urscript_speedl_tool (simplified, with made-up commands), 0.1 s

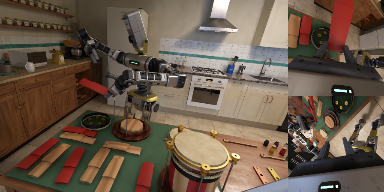R -323 175 1080, 51 78 -37, -46 61 65, 43. L -175 317 825, -57 63 53, 34 -40 85, 51. Base. Camera 572, 3 36 93, 100 -8 0

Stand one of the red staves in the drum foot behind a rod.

right: speedl(in_tool([0.005, -0.077, 0.027, 0.34, -0.07, 0.06]), a=5)
right: rq_move(156)
left: speedl(in_tool([0.022, 0.130, 0.026, -0.31, 0.24, 0.48]), a=5)
left: rq_move(159)
set_base([0.000, 0.000, 0.00])
